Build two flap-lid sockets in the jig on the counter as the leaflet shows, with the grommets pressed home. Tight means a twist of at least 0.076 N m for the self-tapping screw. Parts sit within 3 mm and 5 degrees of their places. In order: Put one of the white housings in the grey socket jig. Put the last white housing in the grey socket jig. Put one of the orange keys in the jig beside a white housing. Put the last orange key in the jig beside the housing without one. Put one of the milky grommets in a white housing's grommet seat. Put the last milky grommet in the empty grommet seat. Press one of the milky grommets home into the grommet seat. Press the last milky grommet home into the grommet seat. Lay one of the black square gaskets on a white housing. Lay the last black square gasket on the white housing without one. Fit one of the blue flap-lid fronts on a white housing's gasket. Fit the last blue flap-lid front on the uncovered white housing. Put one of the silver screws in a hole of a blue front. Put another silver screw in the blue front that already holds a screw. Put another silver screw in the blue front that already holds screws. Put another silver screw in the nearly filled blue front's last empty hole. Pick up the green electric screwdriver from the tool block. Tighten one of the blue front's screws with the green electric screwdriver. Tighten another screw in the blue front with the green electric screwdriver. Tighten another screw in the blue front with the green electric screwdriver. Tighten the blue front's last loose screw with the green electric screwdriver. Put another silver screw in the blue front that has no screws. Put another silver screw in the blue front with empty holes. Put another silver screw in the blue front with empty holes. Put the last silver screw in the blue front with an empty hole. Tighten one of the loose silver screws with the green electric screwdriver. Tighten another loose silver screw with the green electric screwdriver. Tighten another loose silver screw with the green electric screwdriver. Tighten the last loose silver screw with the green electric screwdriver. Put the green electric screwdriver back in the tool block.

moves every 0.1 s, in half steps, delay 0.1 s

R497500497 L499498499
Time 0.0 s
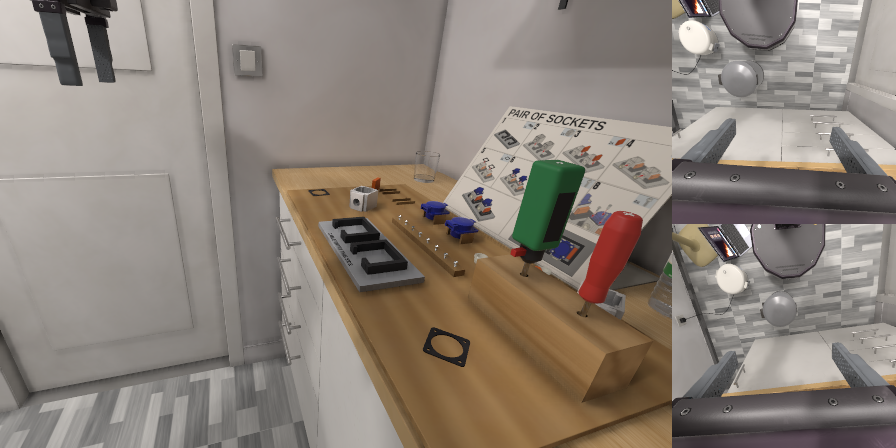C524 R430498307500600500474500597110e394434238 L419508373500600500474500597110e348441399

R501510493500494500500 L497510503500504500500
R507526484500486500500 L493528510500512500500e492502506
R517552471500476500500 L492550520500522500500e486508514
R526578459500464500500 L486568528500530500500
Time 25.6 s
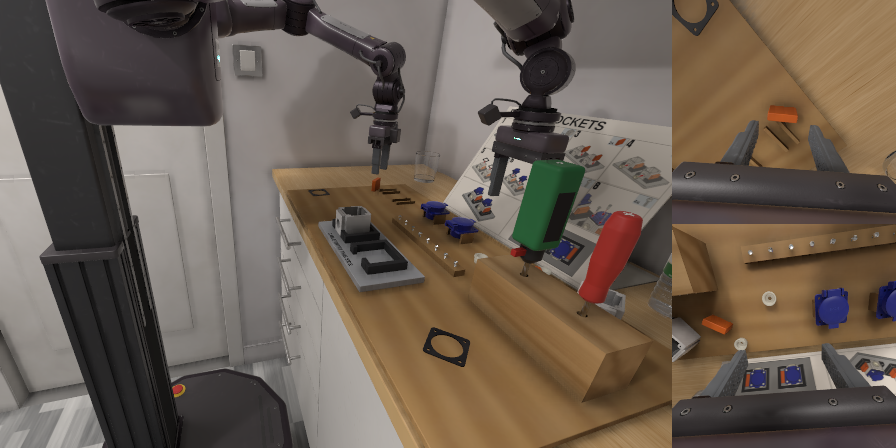C524 R585551392500600500479500598086e523464352 L536564489500600500546501589058e470464512

R529522386500566500500
R529522386500566500500
R528520388500566500500
R525518394500562500500 L497498500
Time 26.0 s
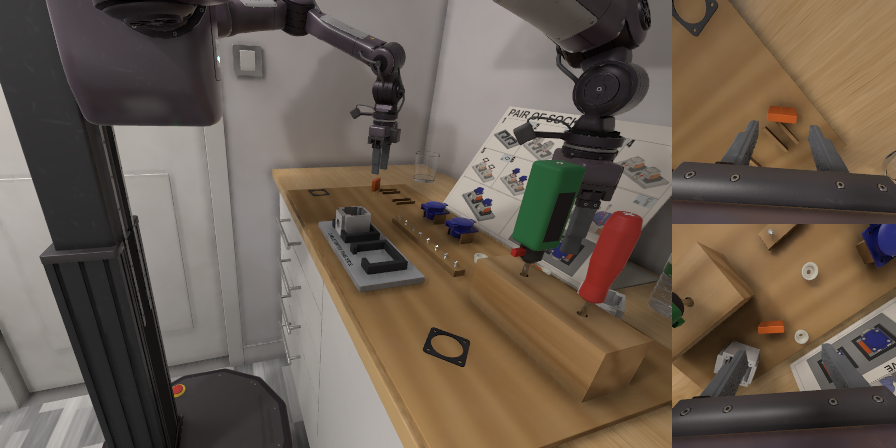C524 R593556367500600500531500595086e523470343 L536564489500600500546501589058e470464512

R519514418500548500500
R509508450499530499500
R501502479499514499500
R494498494499504499500e500506514
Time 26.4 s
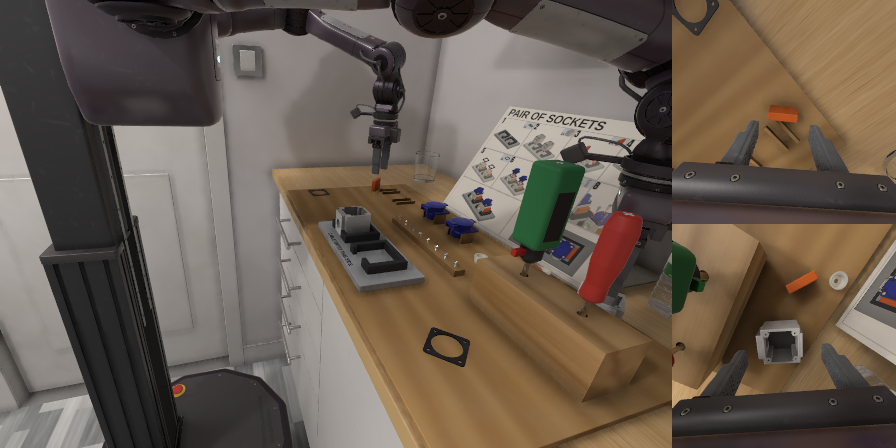C524 R598560348500600500563500577086e524477346 L536563489500600500546500589058e470464512

hold
hold
hold
hold
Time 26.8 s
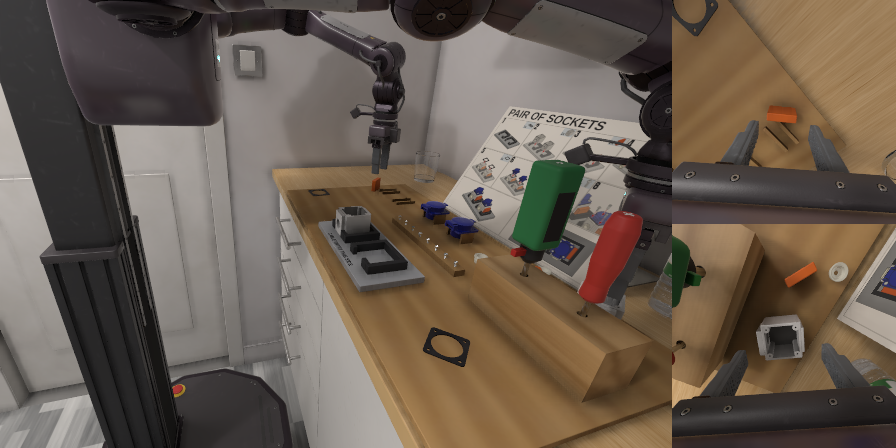C524 R599560347500600500565500576086e524477346 L536563489500600500546500589058e470464512

R484514502
R482532502500498500500
R484540499
R490540499
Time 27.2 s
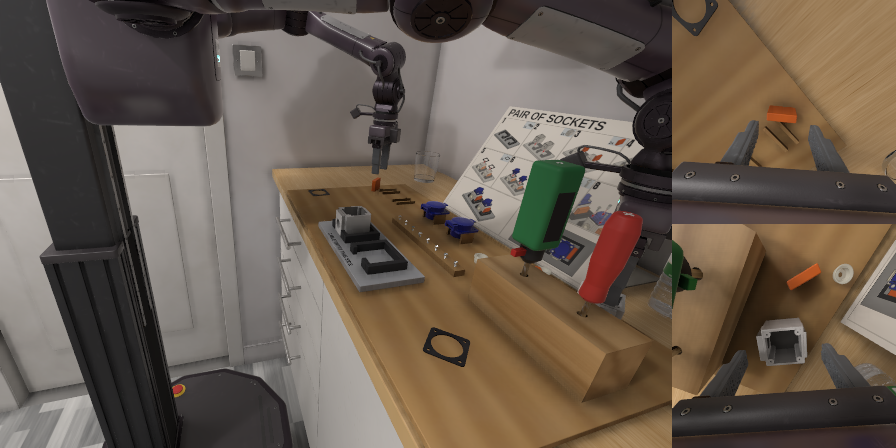C524 R598564347500600500564500577086e524478344 L536564489500600500546501589058e470464512

R490534502
R492522503
hold
hold
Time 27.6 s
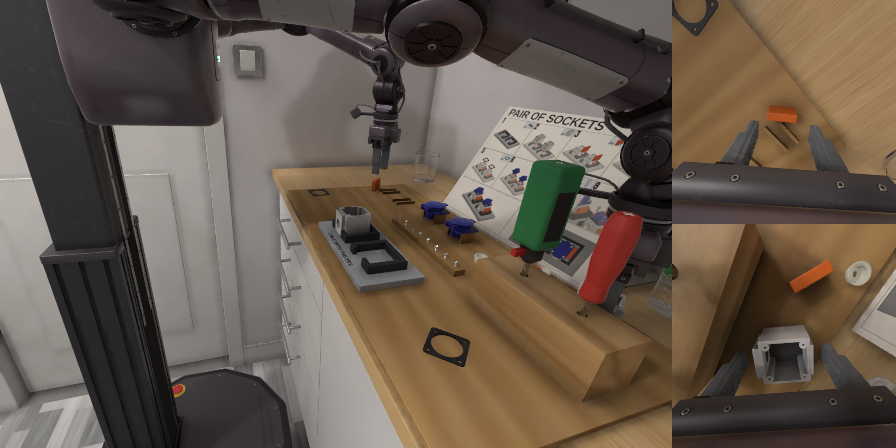C524 R598572347500600500564500577086e524484347 L536564489500600500546500589058e470464512

hold
R490498499500500500460
R490498499500500500460
R490498502500500500460
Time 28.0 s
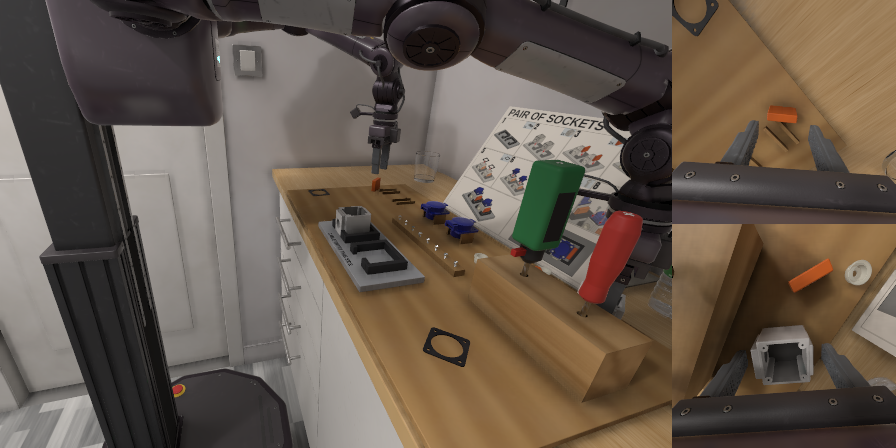C524 R598572347500600500564500577086e524484348 L536563489500600500546500589058e470464512

hold
hold
R489496500501500499460
R489496500501500499490
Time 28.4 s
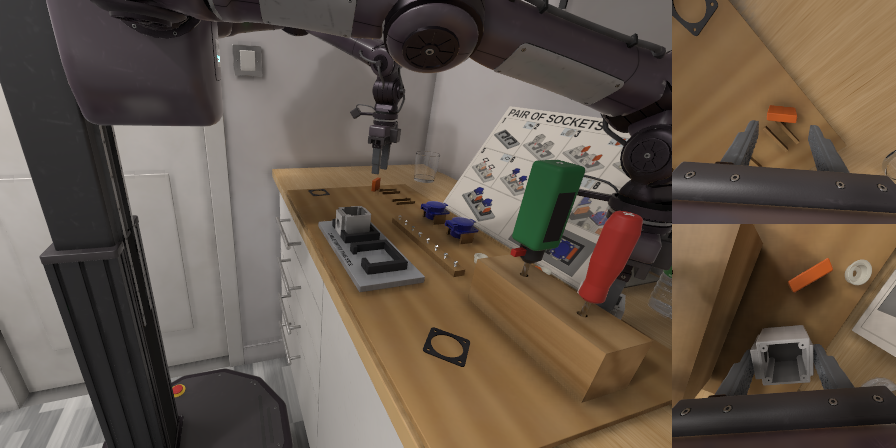C524 R598572347500600500564500577062e524484349 L536564489500600500546500589058e470464512

R490498499500500500490
R490498499500500500490
hold
hold
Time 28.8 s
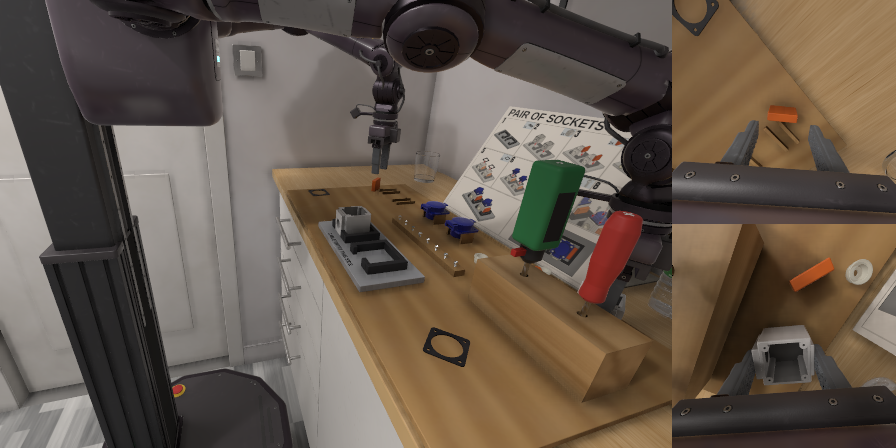C524 R598572347500600500564500577062e524484348 L536563489500600500546500589058e470464512

hold
hold
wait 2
R490478502
R489458506
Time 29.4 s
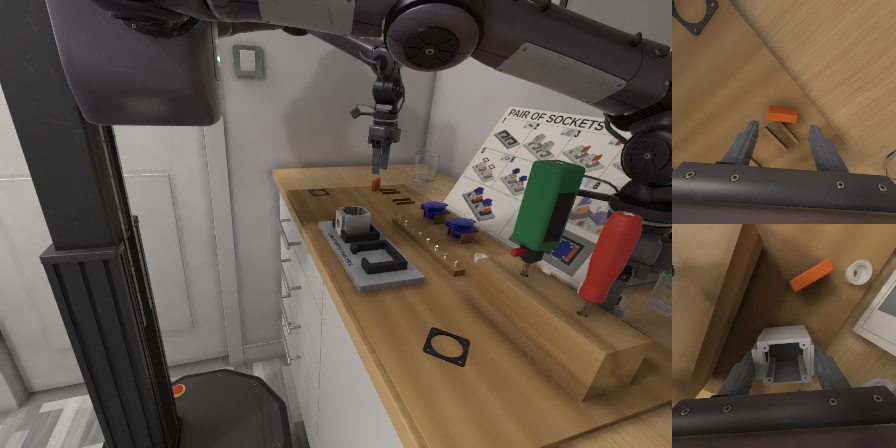C524 R598572347500600500564500577062e524484348 L536564489500600500546500589058e470464512

R482446524
R474442550
R467446574500496500500
R462454591499488501500e500468514
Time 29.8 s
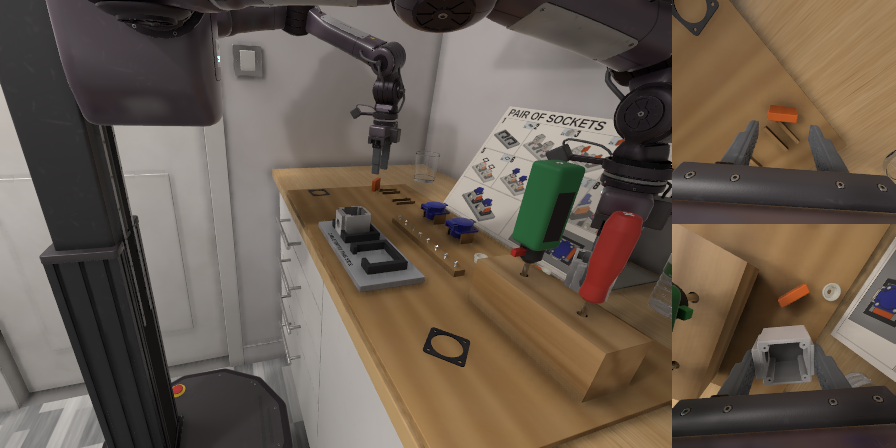C524 R595560355501600500564499577062e523476341 L536563489500600500546500589058e470464512

R462462583499470501500
R464470566500450500500e499470510
R465478542500438500500e499472507
R466482526499430501500e497474506
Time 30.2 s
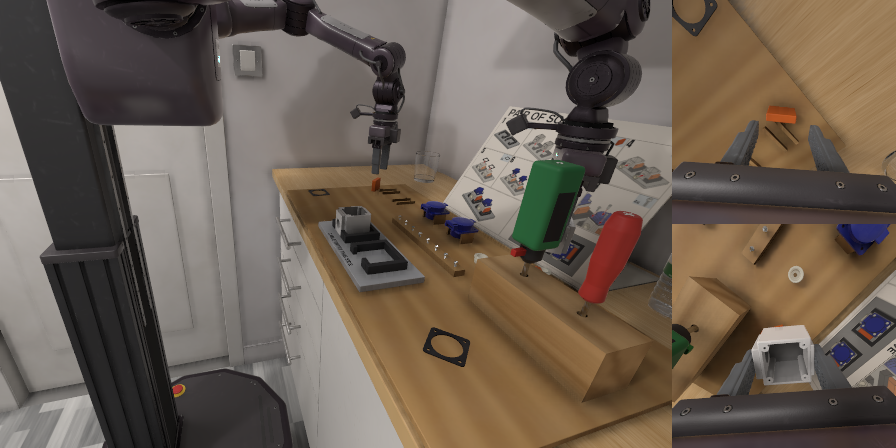C524 R588553372500600500539500592062e522468340 L536564489500600500546501589058e471464512

R468486519500428503500e497478506
R469488515500428503500e497482506
R470490513499428501500e497484503
R470490513499426501500e496482501
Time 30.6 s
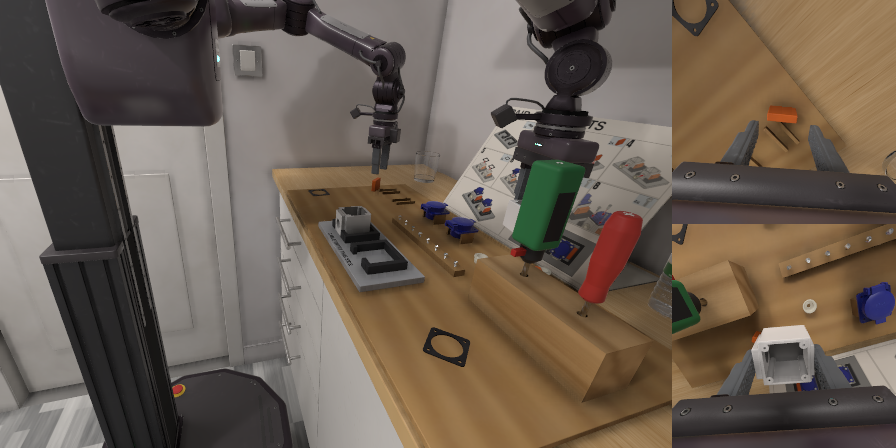C524 R582550376499600499484501599062e521462338 L536564489500600500546501589058e471464512

R470488513499426501500e497482506
R472488512500426503500e496482507
R472488512500426503500
R470490513500426503500
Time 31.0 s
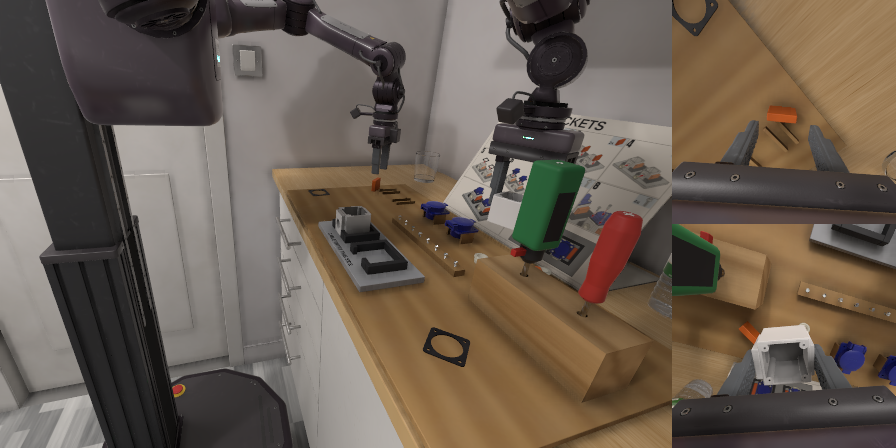C524 R576548379499600498432501574062e520457337 L536564489500600500546501589058e471464512

R470490513500428503500
R472490512500428503500
R472488512500426503500
R470488513500426503500
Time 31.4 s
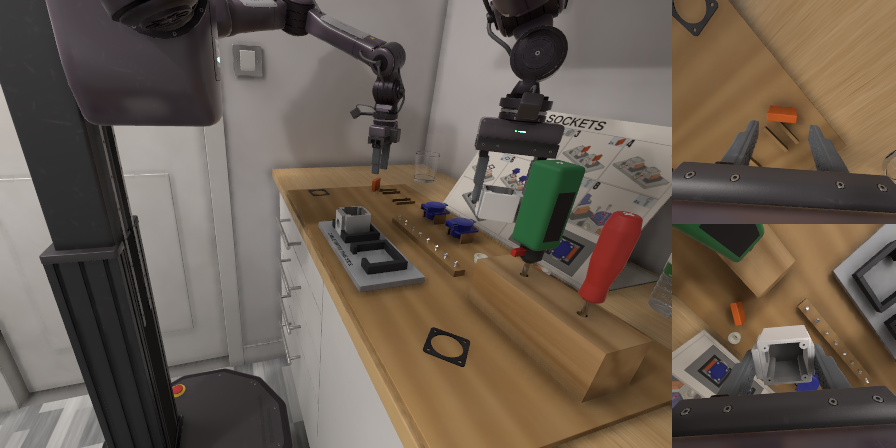C524 R571546382498600497403499525062e518453336 L536564489500600500546501589058e471464512

R470490513500426503500
R472490512500426503500
R472488512500426503500
R472490512500426503500
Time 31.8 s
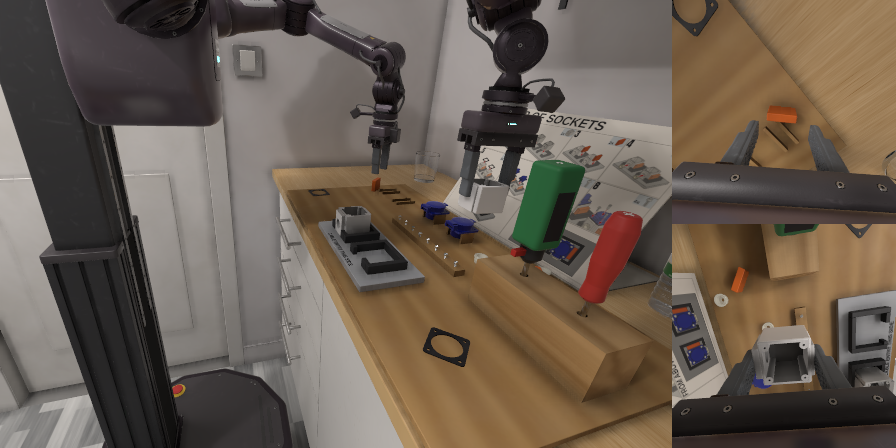C524 R565544385498600496405497468062e517449336 L536564489500600500546501589058e471464512

R472490512501428504500
R470488513501426504500
R472488515501426504500e500496506
R472490512501426504500
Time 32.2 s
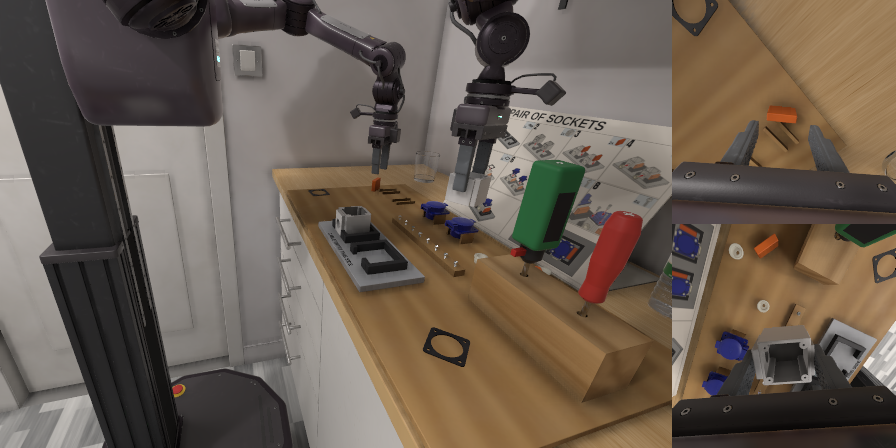C524 R559542388498600495438495421062e515445337 L536564489500600500546501589058e471464512

R472490512501426504500
R472488512501428504500
R472488512500428506500
R472490512500426506500e500496511
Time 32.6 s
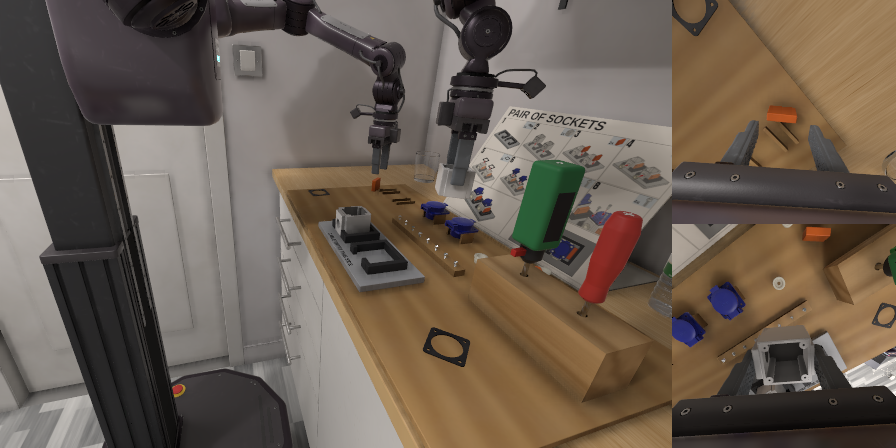C524 R553540391497600495491494401062e514442338 L536564489500600500546501589058e471464512

R472490512501426504500
R472490512501426504500
R472488512503426506500
R472488512502428507500e500498508
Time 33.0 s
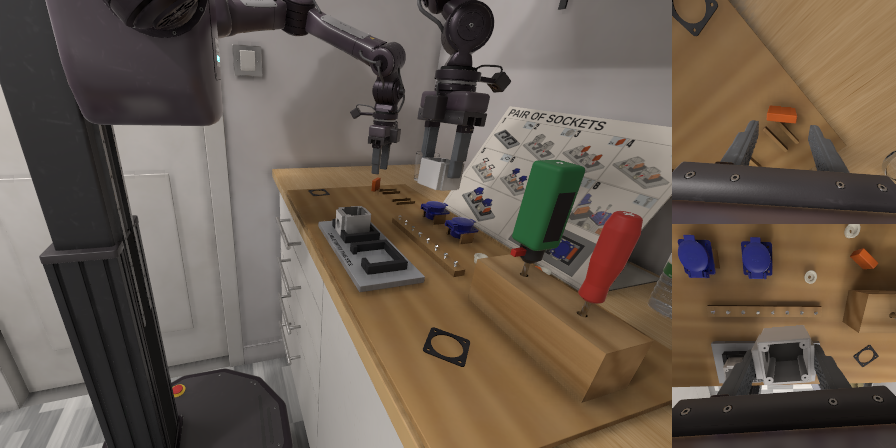C524 R548538394497600493547496412062e513439339 L536564489500600500546501589058e471464512

R470490513502426507500e502500510
R472492512502426507500
R472492512503426506500
R470492510503428506500
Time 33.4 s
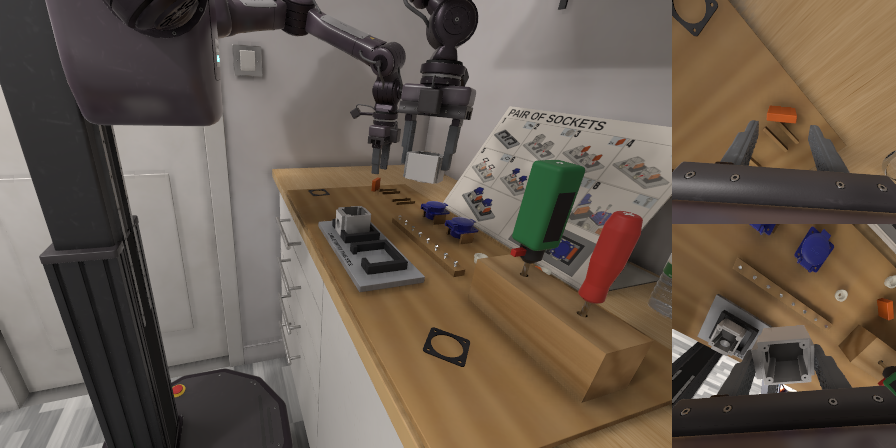C524 R542536397496600492588500452062e512437340 L536564489500600500546501589058e471464512

R466496503502428507500e500500503
R466502498502430507500e503504497
R466512489503438506500
R463524478501448504500
